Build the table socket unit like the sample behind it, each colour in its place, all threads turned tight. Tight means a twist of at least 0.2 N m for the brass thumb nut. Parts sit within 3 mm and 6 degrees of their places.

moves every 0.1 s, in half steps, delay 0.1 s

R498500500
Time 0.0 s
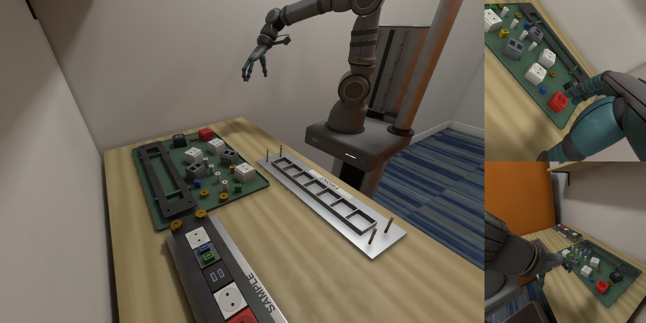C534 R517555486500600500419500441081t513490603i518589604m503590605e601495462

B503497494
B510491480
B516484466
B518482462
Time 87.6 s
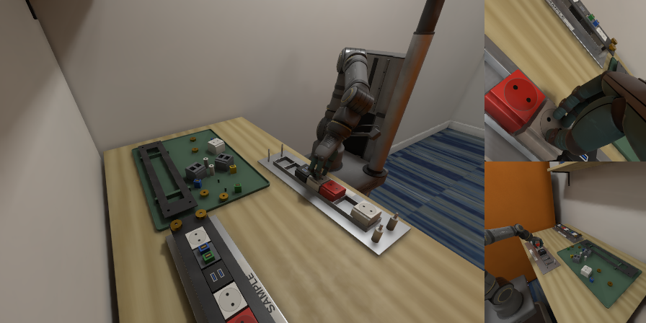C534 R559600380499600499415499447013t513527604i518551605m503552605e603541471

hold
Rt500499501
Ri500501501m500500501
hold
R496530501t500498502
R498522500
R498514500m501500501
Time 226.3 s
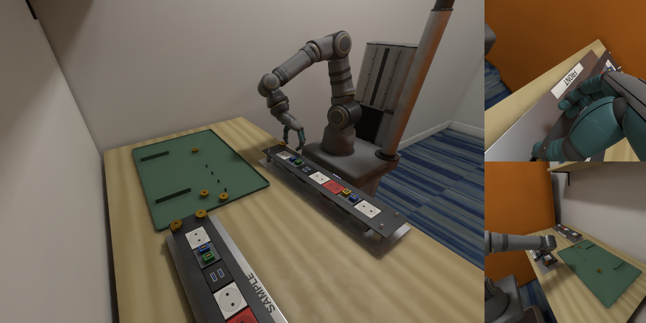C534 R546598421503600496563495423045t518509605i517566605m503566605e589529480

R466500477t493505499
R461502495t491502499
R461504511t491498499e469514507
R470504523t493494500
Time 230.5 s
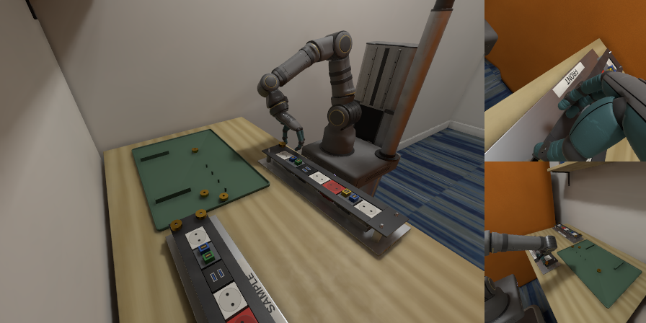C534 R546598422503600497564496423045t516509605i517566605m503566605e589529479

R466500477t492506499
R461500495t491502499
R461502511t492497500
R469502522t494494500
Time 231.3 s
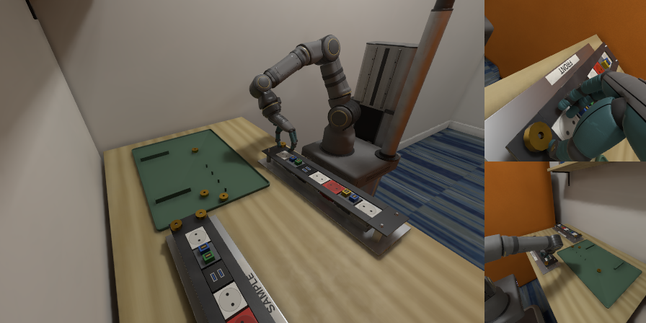C534 R539598421503600496564495423037t505517603i517566605m503566605e581533483

R524500520t508493501
R530500509t508498501
R530500497t506501501
R528500483t502504500
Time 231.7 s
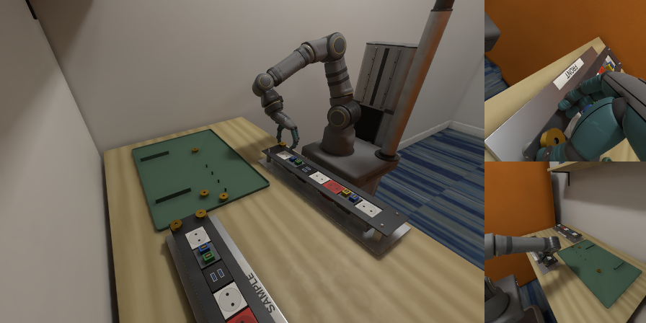C534 R542598425503600496564495423047t512506604i517566605m503566605e587531482

R520502474t500505500
R509502468t499505500
R496500464t498506500
R480500469t496507500
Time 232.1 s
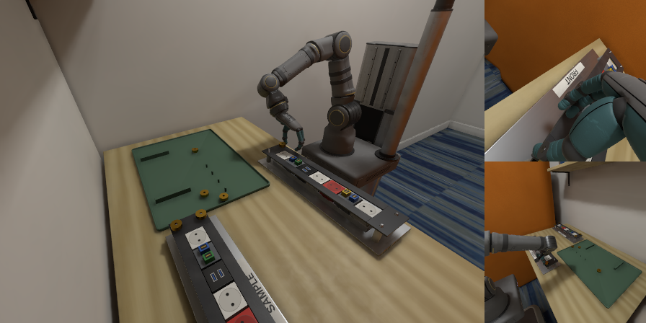C534 R546599421503600497564495423046t518508605i517566605m503566605e588530480

R468500477t492507499
R460500493t489503499
R461502509t489499499
R469502522t492494500e483508507
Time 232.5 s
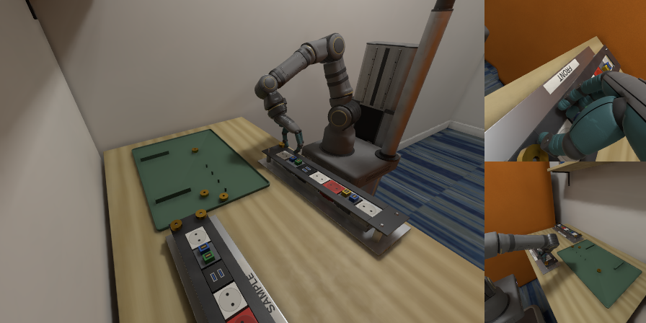C534 R543598418503600496564495423034t516519604i517566605m503566605e583532481

R479502530t495491501
R492502534t498489501
R502502534t501488501
R515500528t505489501
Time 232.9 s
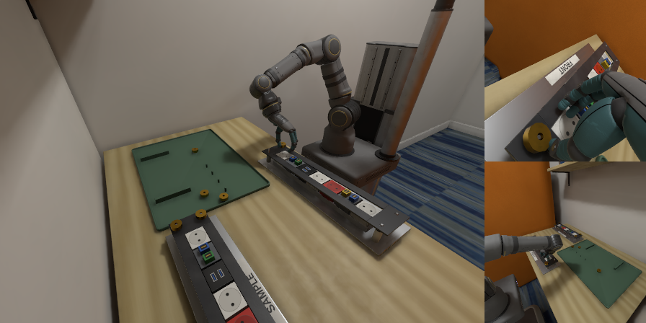C534 R539598421503600496564495423038t505516603i517566605m503566605e582532483

R524500520t508493501
R530500507t507497501
R530500497t506501500
R526500483t504503500
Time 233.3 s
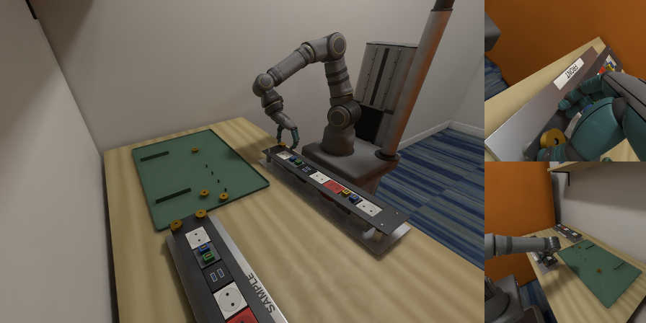C534 R542598424503600496564495423048t511506604i517566605m503566605e587530482

R520500474t502505500
R509500468t500506500
R496500464t498507500
R480500469t496506500
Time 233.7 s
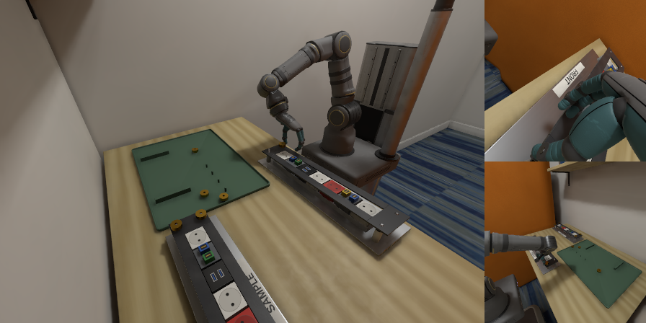C534 R546599421503600496564495423046t517508604i517566605m503566605e589529480

R466500479t493505500
R461502495t491502500e461516509
R461502511t490498500
R467504522t491494500
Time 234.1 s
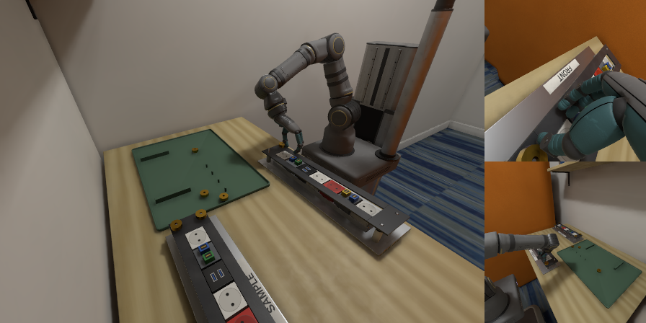C534 R542598418503600496564495423033t516521604i517566605m503566605e582532481

R474502529t493490501
R476502526t497487501
R477502522t501486501
R488502526505500503500t503491500
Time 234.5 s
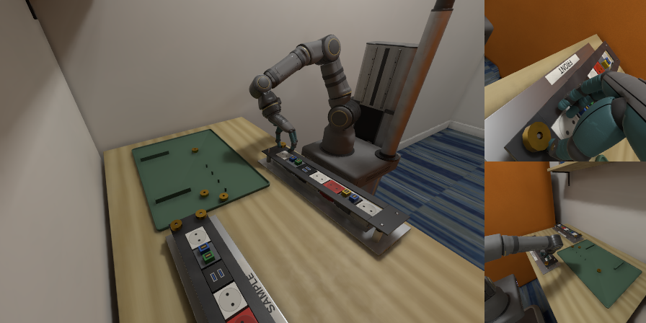C534 R539599421503600496564495423038t507515604i517566605m503566605e581533482

R500504535507500507500t504499500
R505502532507500507500t504503500
hold
hold
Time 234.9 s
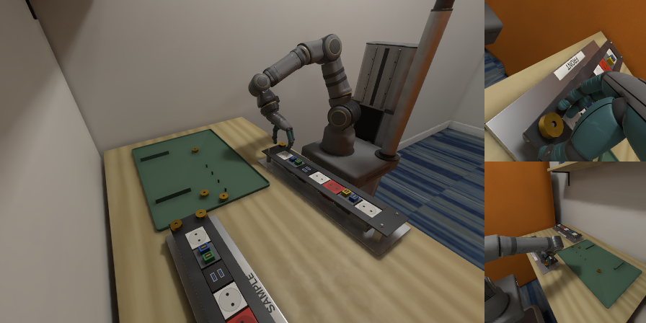C534 R538599426500600499564499423044t511510604i517566605m503566605e584532483

R498500502502500500500
hold
hold
R500500500500486500500
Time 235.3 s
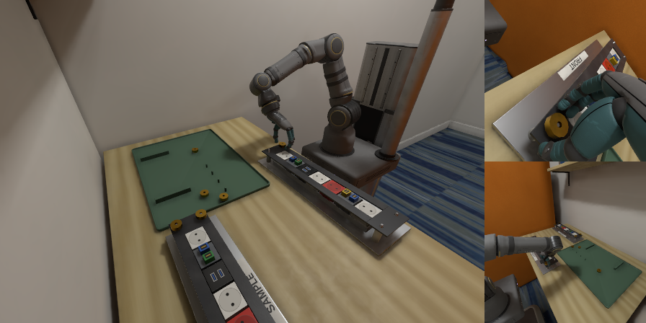C534 R538599427500600500564500423042t512511604i517566605m503566605e584532482

R500500500500470500500
R498500500500458500500e460518505
R498500500500454500500
R498500500500454500500
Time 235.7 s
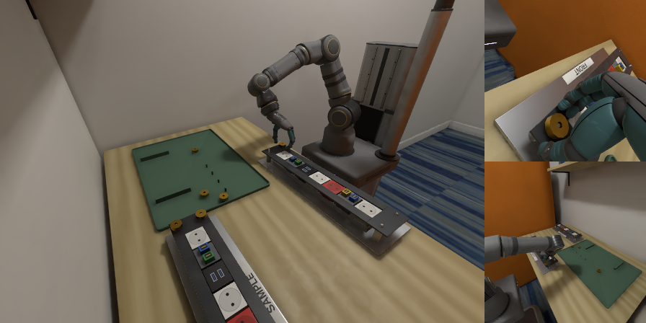C534 R538599427500600500573500431042t512511604i517566605m503566605e580533483

R500500500500448500500t501503500i500497500m501497500
R500498500500422500500i500498500m501499500
R500498500502400500500t501513499i500492499m500496500e433540475
R498498498502416500500t500503500i500498500
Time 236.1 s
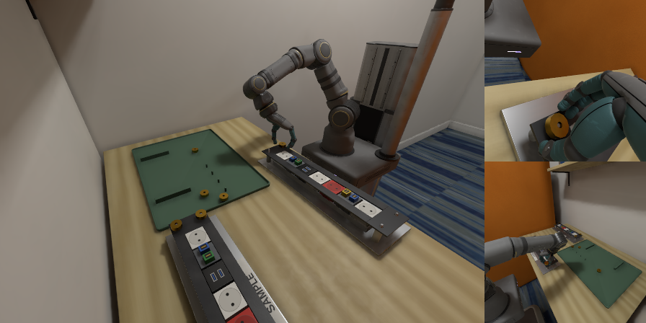C534 R538599427499600500593500462038t513514604i517564605m504565605e570539483

R498500498502448500500t500510499i500493499m500496499
Rt500497500i500501500m500499500
Rt500500501i500498500m500498500
Rt500502501i500497501m500496501
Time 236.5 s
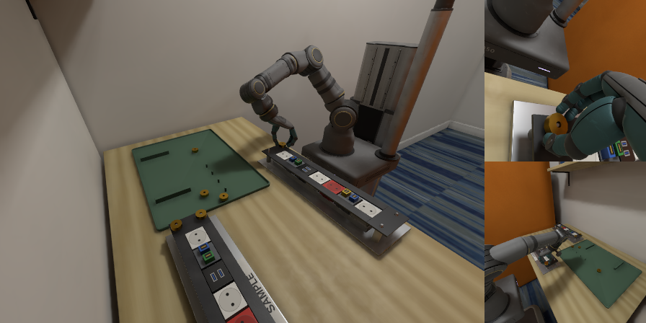C534 R538599426500600500600500491026t513521604i517559605m503561605e566541480

hold
Rt500505500i500495500m500495500
Ri500493500m500494500
Rt500500499i500498500m500494500
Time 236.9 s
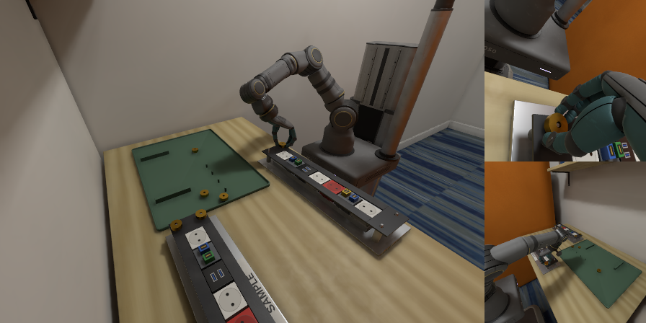C534 R538599426500600500600501492022t513522605i517557606m503557605e566541480

Rt500502499i500497499m500499499
Rt501514496i500491497m500497498
Rt502524492i500484494m500494497
hold
R500498500i499485495
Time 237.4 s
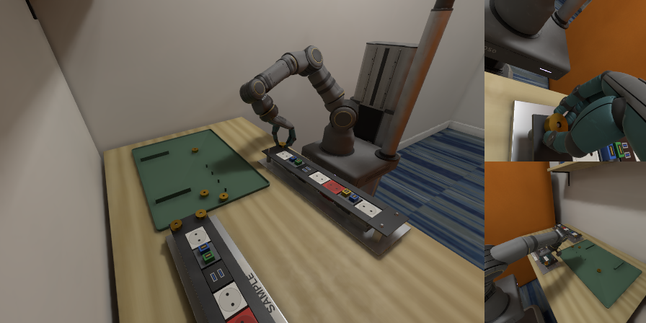C534 R538599426499600501600501492018t513524604i518554606m503554605e566541480

Rt501522492m501493497
R500498500500506500500i498485495
R500498500500542500500t502523492m501492497
R500498500500584500500i498484494e554468521
R500498500498616500500t502524491
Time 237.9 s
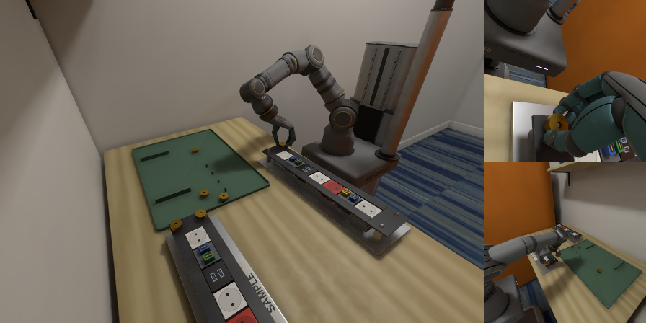C534 R538599427499600501597501474017t513524604i518554605m504554605e569540482

R500498500498630500500e611440505
R500498500498630500500
R500498500500624500500t503525490i499483493e637440436
R498500500500614498500t504526489m500491496
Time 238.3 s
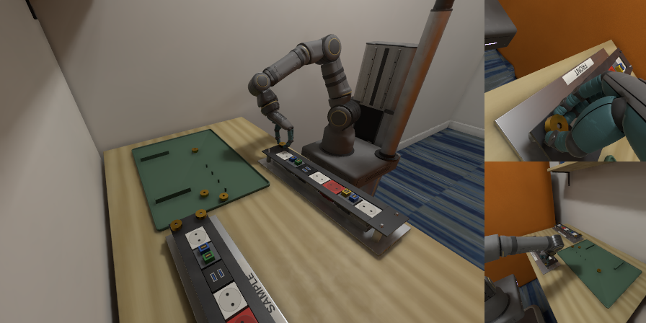C534 R538599427499600500558500418017t511524604i518553605m504555605e588530481

R496502499500608498500t506526490e635476331
R494502499500602500500t507529488i499482493m500489495
R494500499500608502500t508529488
R494498501499618504500
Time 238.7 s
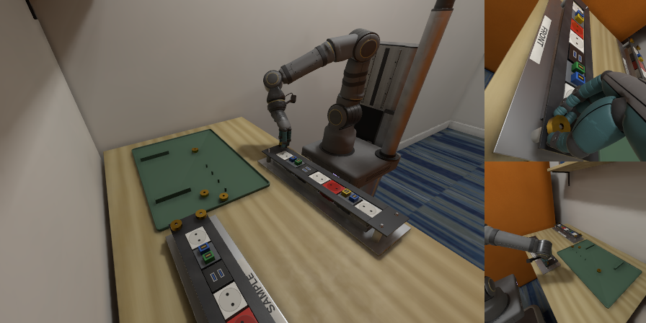C534 R539599427501600501511501401017t509525604i517553605m503555605e603527461

R492498501499630504500t510529488
R492498501499638504500
R490498504498640502500
R493498505498642502500
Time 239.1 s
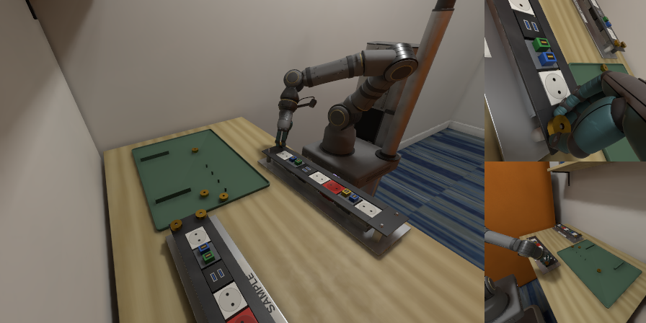C534 R538599426500600501444501417017t507525604i517554605m503554605e623537437

R498498502498642502500t513528487i500480491e591646415
R502498500498640502500i500477491m501493498
R503496495498640502500
R503496493498640502500t509523490i496480492
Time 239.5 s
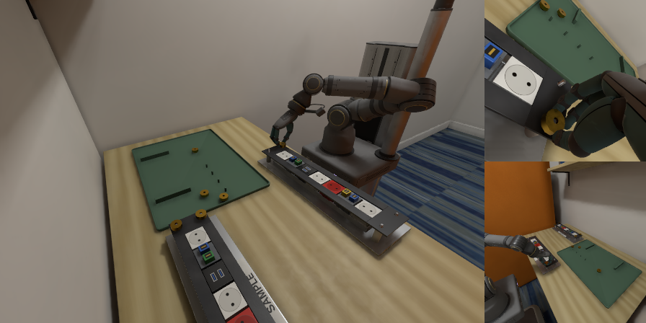C534 R538599428501600500402501479008t506530602i523554606m503547602e638558423

R503496491500614502500t510523490i492479492m500496499
R501498494502574502500t510517493
Ri495480492m500496499
Rt510512495m500494498
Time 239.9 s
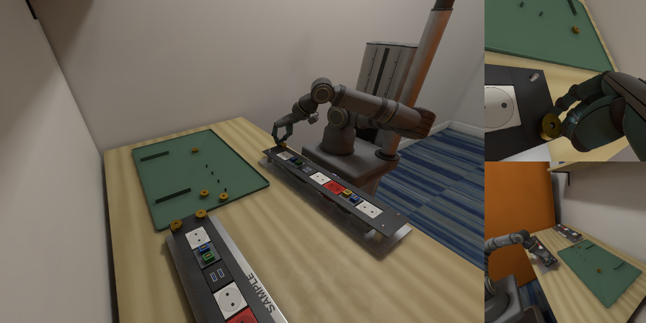C534 R537599428499600500407499536000t505543598i522548605m503547603e637578414

Rt510512495i495482492
R505500495500500498500
Rt510513494i497482492m501491496
hold
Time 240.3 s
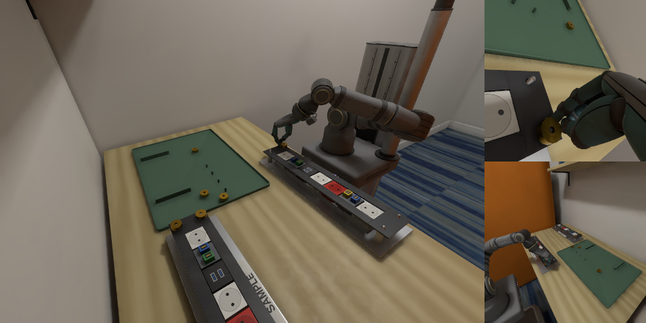C534 R537599427499600500408499539000t507545598i518544604m503549605e636579413

Rm501489495
R507496495t507508496i499490494m501491496
R505492495t506497502i500499499m501496498
R505486495t505484506i500510502m500502500
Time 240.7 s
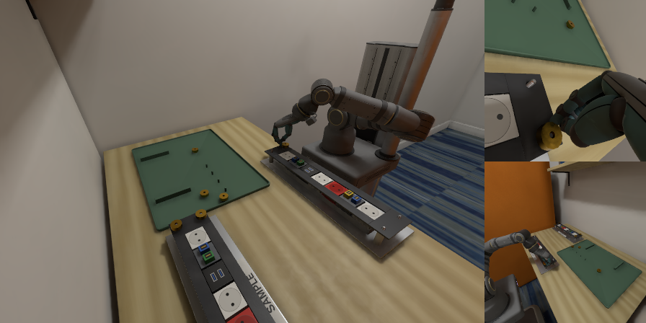C534 R537599427499600500408499540000t508545598i518540603m504549605e636579413

R503480495t504478506i501515503m500507500
R503476495t504481505i500511502m500504500e496496499
R503474495t504476504i500511501m500508500
R503478495t503476502i499512500m500511500
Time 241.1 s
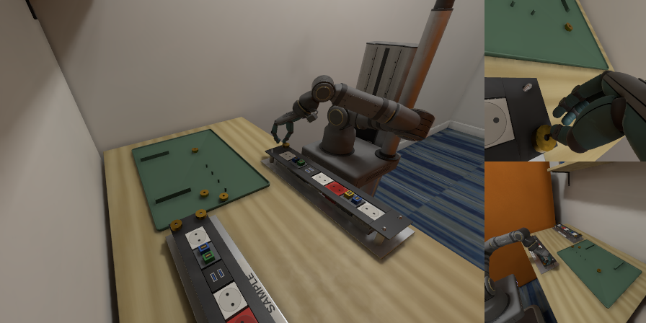C534 R538596427499600500408499539012t512529604i518553605m504554605e636578413

R500484500t500485500i499512500m500512500
Rt499493500m500508500
Ri500504500
hold
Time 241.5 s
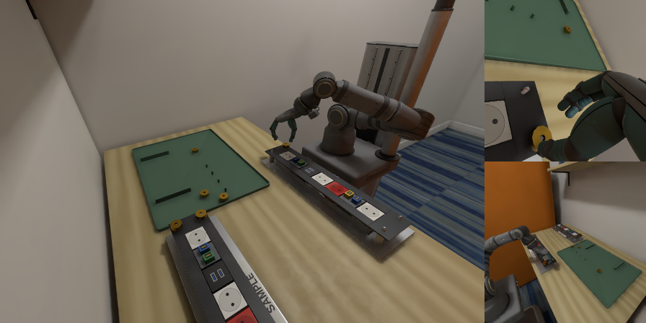C534 R538594427500600500408499539042t513512604i517566605m504566605e635578413

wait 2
R502500500500486500500
R506500497500472500500
R510500496500462500500
R510500496500458498500
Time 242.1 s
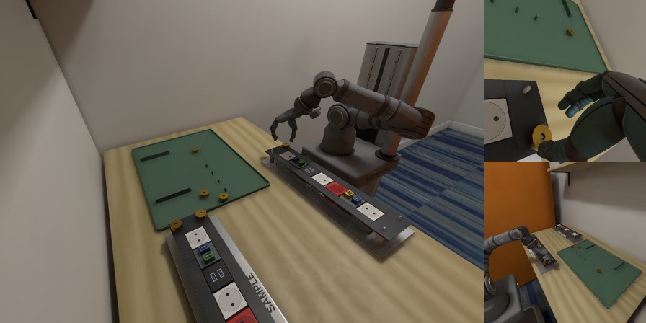C534 R539594427500600500406500533043t513512605i518567605m504567605e637577414

R510502496500456498500
R510502496500450498500
R508500497500428500500
R504500499498402500500e505394564
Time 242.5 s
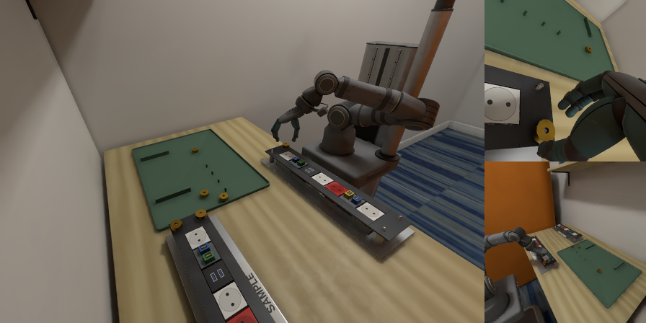C534 R540594426500600500400500510043t513512605i518567605m504567605e641571418

R500500500498382500500
R498500502500372500500
R496502503500368500500
R496502503500366502500
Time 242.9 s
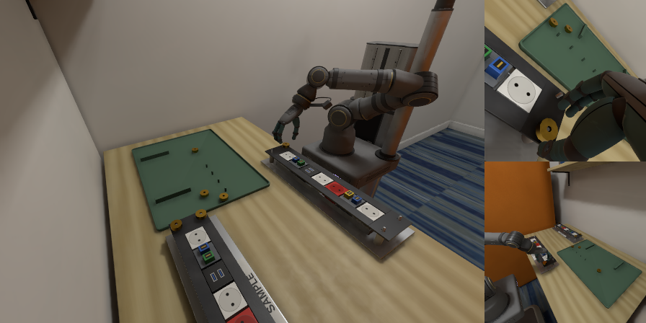C534 R541594425501600500416501446043t513512605i518567605m504567605e637547433

R496500501498364502500
R496500501496372501500
R496498501496406501500
R496498503498446500500
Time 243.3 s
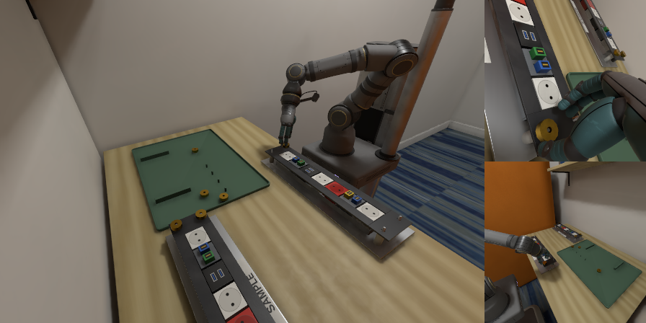C534 R541594425501600501465501406043t513512605i518567605m504567605e624533445

hold
hold
hold
hold
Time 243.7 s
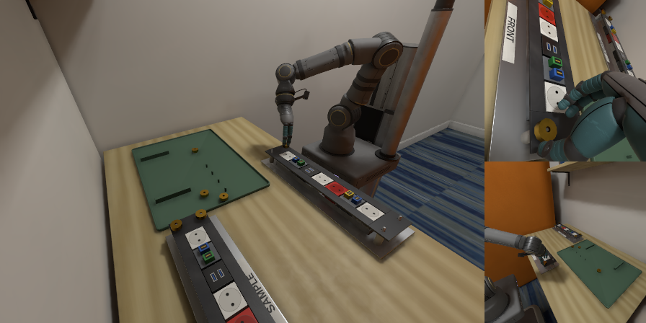C534 R541594425500600500488500401043t513512605i518567605m504567605e617530450

R498504500
R498510502
R500520502
R500528502
R498526500
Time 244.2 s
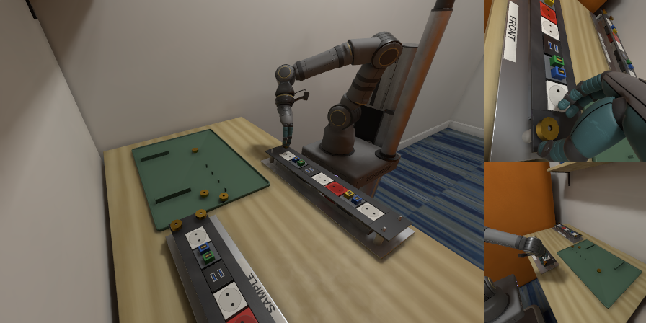C534 R541595426500600500488500401043t513512605i518567605m504567605e617530450

R498520500
hold
hold
hold
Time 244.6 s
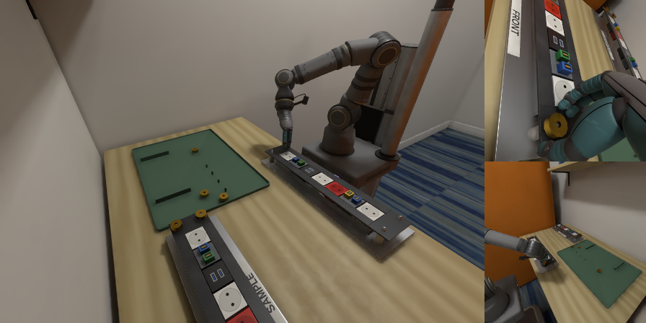C534 R541599426500600500488500401043t513512605i518567605m504567605e616529451

hold
R500500500498498502500t500502500i500498500m500498500
R500500500498496502500t500508499i500495499m500497499
Rt500503500i500498500m500498500
Rt500505500i500495500m500495500
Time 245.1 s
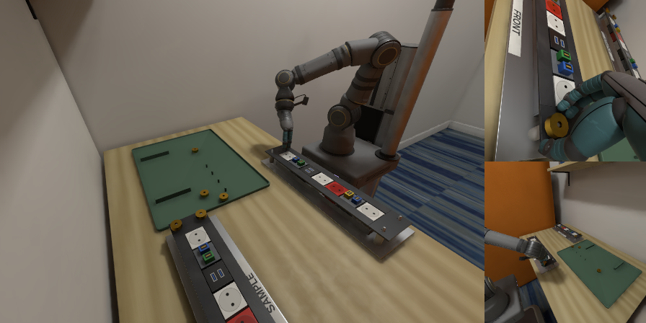C534 R541599426499600500489500401036t513516604i518563605m504565605e616529451

R498498500t500504500i500496500
Ri500495500m500495500
Rt500504500i500495500m500495500
Rt500503500i500495500m500495500
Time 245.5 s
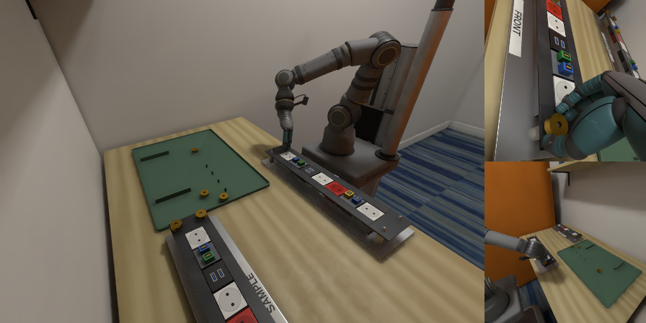C534 R541599426499600500489499401027t513520604i518559605m504560605e616529451

Rt500503500i500495500m500495500
Rt500504500i500499500m500495500
Rm500497500
R498500502t500509498i500492498m500497499
Rt501518494i499486496m500494497
Rt502520493i499485495m500493497
Rt502520493i499484495m500492497
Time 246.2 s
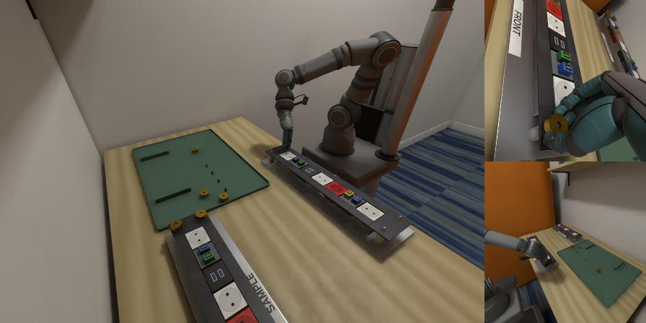C534 R541599426499600499489499401018t513524604i518555605m503554605e616529451

R498500500500504500500t502520493
R498500500500528500500t502522492i499483494m501491496e529512481
R498500502500558500500t502525490i499482493m501490496
R498500502500580500500t503528488i499480492
R498500502500586500500t505528488
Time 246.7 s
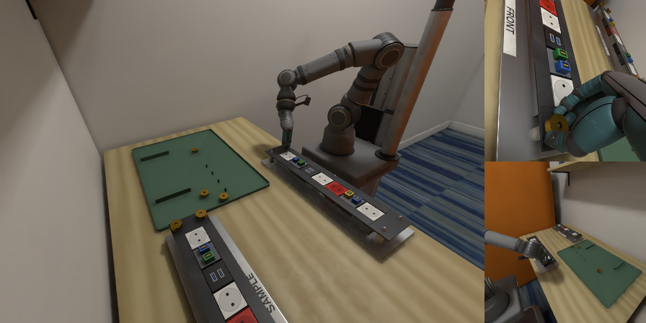C534 R541599425499600500478500403017t512524604i518554605m503554605e619531449

R498500502500566500500m500489496
Rt508524490i497482493m500490496
Rt510520493i496485495m500491497
Rt511523491i496483493m501490496
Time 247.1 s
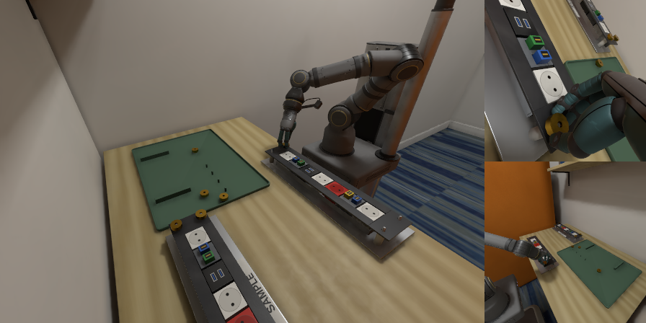C534 R541599426499600500443500418015t507526603i521553605m503554605e630538439

Rt512526489i497481492m501489495
Rt512527488i498480491
R498500502500504500500t513531484i498477489m501488494
R498500502500524500500t513536480i497473487m501486494
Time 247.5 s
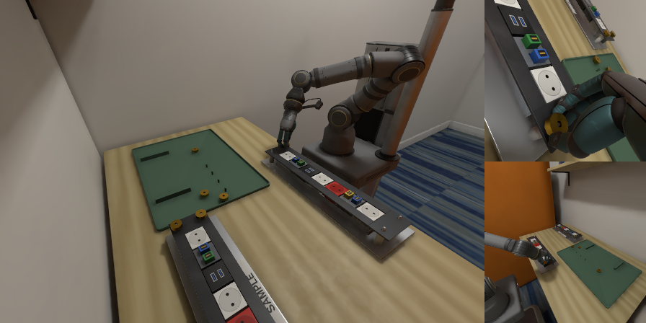C534 R541599426499600500441499419016t508525604i519554605m503554605e631539439

R498500502500546500500t514537479i499473486e540540473
R500500502500564500500i499472486
R500498502498570500500m500485493
R498500502498554500500
